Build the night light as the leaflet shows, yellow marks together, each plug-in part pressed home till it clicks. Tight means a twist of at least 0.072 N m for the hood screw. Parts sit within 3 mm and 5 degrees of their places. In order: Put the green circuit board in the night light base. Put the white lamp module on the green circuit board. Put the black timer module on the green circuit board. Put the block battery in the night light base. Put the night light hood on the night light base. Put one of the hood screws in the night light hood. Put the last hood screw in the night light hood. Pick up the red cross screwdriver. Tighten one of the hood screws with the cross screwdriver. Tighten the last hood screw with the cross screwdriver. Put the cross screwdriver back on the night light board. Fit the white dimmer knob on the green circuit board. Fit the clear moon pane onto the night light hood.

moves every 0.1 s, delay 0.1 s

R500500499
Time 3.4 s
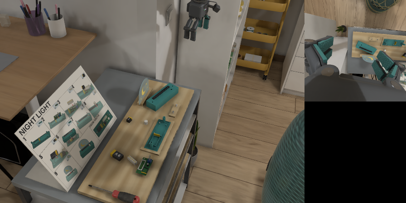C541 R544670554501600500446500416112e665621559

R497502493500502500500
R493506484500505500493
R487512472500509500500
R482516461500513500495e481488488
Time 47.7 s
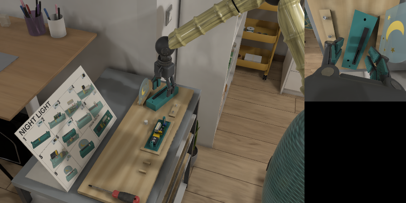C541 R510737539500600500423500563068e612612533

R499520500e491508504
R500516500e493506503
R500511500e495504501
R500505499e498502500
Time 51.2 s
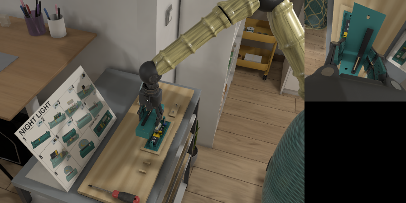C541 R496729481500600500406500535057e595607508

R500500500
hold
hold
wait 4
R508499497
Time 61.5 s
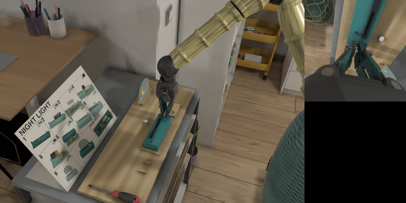C541 R512735501500600500406500535008e608606521

hold
R500502500
R500505500500500500510
R500504500500500500509
hold
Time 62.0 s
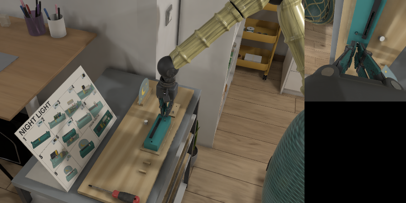C541 R512736501500600500406500535011e607606521

hold
R500500499
hold
hold
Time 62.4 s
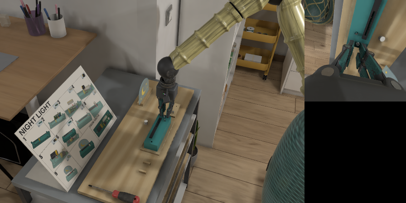C541 R512737501500600500406500535017e607606521

hold
R500490500500499500500
R501482502500495500503e512497507
R503479506500480501500e517504520
R504483510500465500500e518512532
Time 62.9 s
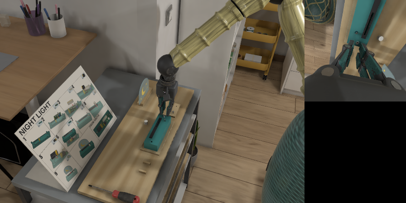C541 R512733502500600500405500532019e610605522

R504490512501458500500e516518536
R504495511501459500500e512520533
R503498508500469500500
R502499506500479500504
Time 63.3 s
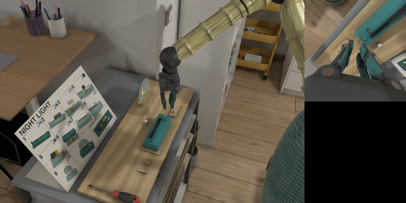C541 R514728506500600500403500475020e617612536

R502501505500478500500
R503502506500472500504e505515519
R504505511501463500500e506522526
R505510513501457500500e506527529
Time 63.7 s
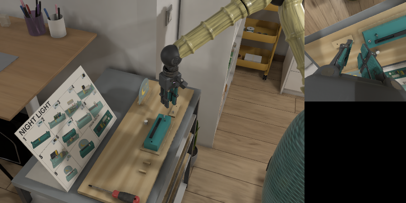C541 R515728509499600500419499441027e619617544

R504518511500462500500e502527525
R502525507500472500500e497523518
R501523503500485500500e495515510
R500516500500495500500e495508504
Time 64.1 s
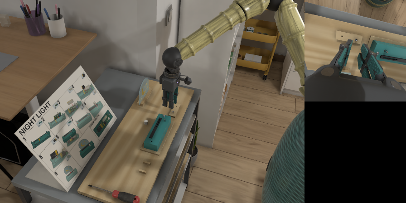C541 R517735514500600499461499408027e620628555

R501507499
hold
R500500500
hold
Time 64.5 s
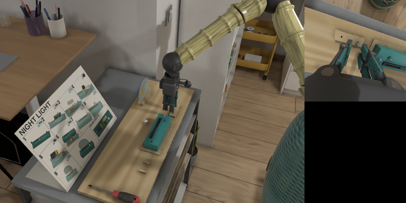C541 R517739514499600499465499406027e619630556

hold
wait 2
R500506499501500500495
R499512498501500500491
R499512498
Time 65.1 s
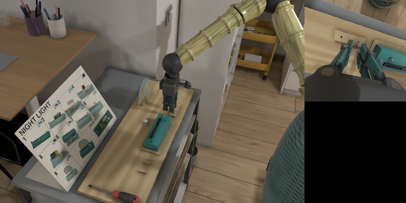C541 R517741514500600500465500406018e618630555

R499509499
hold
hold
R500500500500500500482
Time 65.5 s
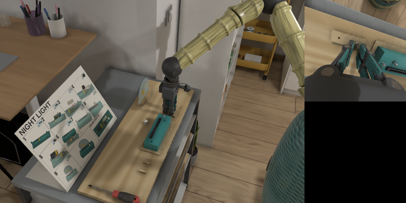C541 R517745513500600500465500406018e616631555

hold
hold
hold
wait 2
R500486500e506498501
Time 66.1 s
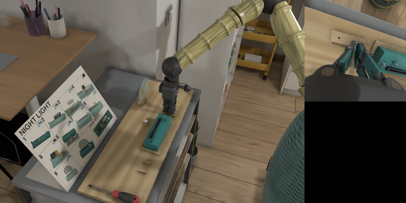C541 R517745513500600500465500406008e616631555

R500472498500499500500e510493499
R498462491500493500500e508489495
R494461481500486499500e501490493
R488470466500476499500e488495491
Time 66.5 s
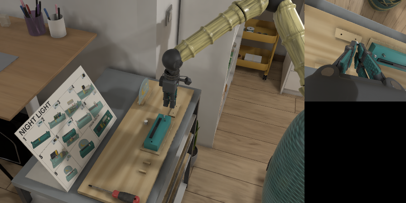C541 R516732511499600500472500404008e620629555

R483482455500466500500e476501489
R481492449500461500500e468506488
R481497447500460500500e465510487
R481500448500461500500e464512486
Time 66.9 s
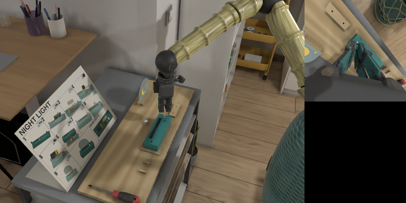C541 R509725492500600500522500403008e611628550

R482501448500461500500e463513485
R481501448500460500500e463513483
R482502448500460500500e463514482
R483506452500464500500e465516482
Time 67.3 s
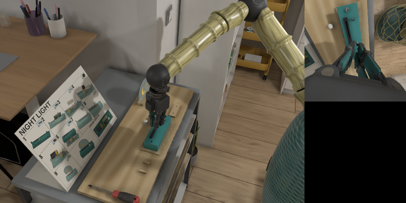C541 R501725469501600501573500432008e594633542

R486511460499470501500e469516484
R491514475499481501500e480513491
R496513489500491501500e489509497
R500508497e496505500
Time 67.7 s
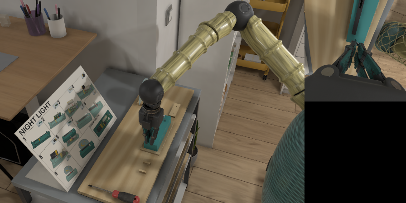C541 R496730454500600500593500464008e581639535

Re500501501
hold
hold
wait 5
R498503502
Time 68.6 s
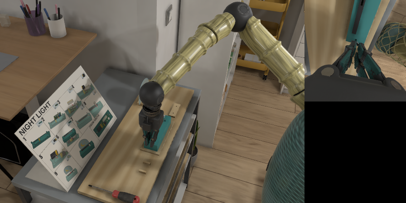C541 R496731454500600500594501465008e580641535

R497505504
R498505503
R499503501
R500502499
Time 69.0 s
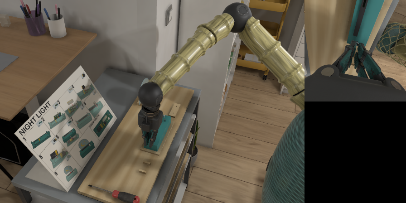C541 R496733455500600500594500465008e580641536

R500502499
R500505500
R500506500
R500504500
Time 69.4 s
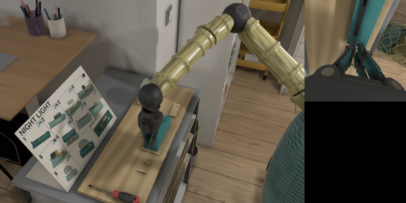C541 R495735455500600500594501465008e579642535

hold
hold
R501503500
R500506500499500499510
R500504499499500499509
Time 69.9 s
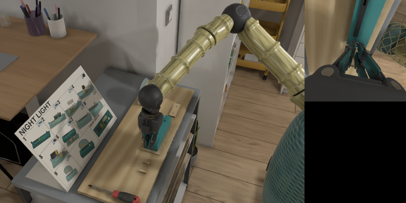C541 R496736455500600500594501465008e579642535

R500501500500500500500
hold
hold
hold
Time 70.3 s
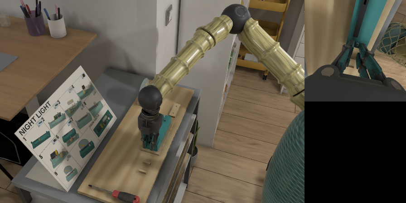C541 R496737455500600500594500465017e579643536

R500491499
R499483495500503500505
R494480484500513500500e496488485
R489482470500524500510e489484472
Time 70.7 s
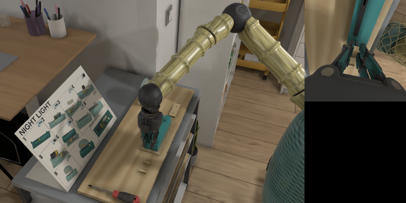C541 R495733455500600500593500463017e579641535

R485488459500532500500e483481460
R484494453500537500505e481481452
R484497452500539500500e481483449
R483499452500540500506e482485447
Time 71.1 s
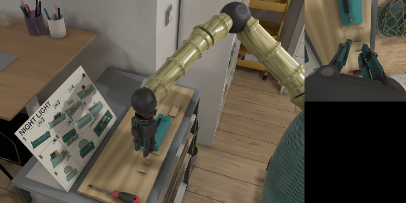C541 R490728439500600500568500427033e573634519

R483499452500540501500e484486446
R483500452500540501506e486488445
R484502453499539501500e488491445
R484505454499538501500e489495446
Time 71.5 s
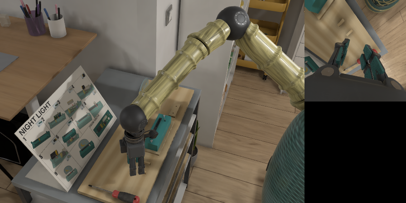C541 R483728418501600501514500401045e566628495

R487512462500531501503e489500454
R490518472500523501500
R495518486499513501500
R498513496
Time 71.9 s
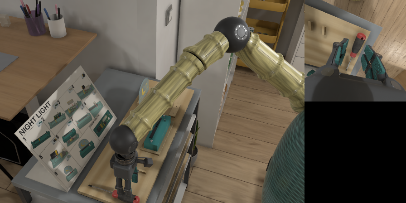C541 R477733401500600501468501405048e561627474

R500506500
R501502500500500500500
hold
hold
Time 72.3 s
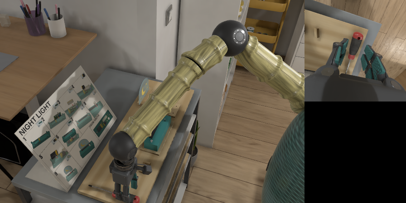C541 R477736400500600500464500407048e560628472

R500500501
hold
hold
R500507500500500500497
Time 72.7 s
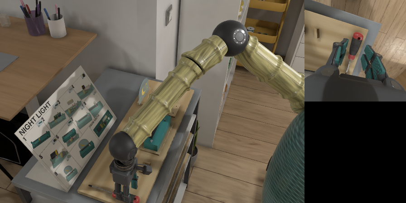C541 R477736400500600500464500407048e560628472

R500514501500500500494
R500519501
R499520500e493510501
R500516500e494509502
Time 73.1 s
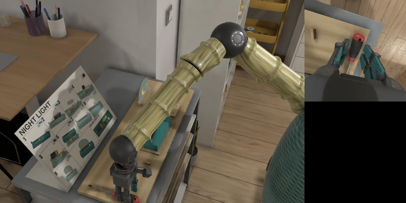C541 R477741400500600500464500407042e558630472

R500511501e497505501
R501505500e499502500
hold
R500500500
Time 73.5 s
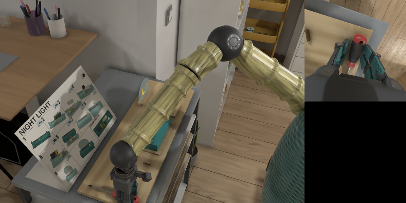C541 R477747400500600500464500407042e556633472

R500500500500499500460
R500500500500499500460
R500500500500500500461
hold
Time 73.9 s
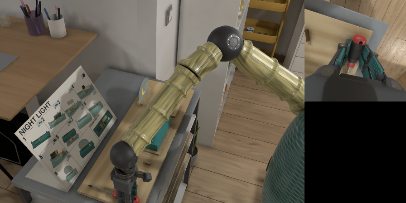C541 R477747400500600500465500406032e556633472

hold
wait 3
R500487500
R500473501500499499500
R501459504499492497500
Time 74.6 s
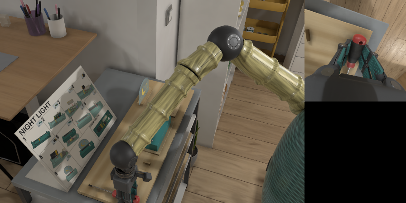C541 R476745400500600500464500407032e557632472

R502454508498484493500e503500521
R503458515498472486500e494515524
R504467521499460481500e485526517
R504477524502455479500e481529502
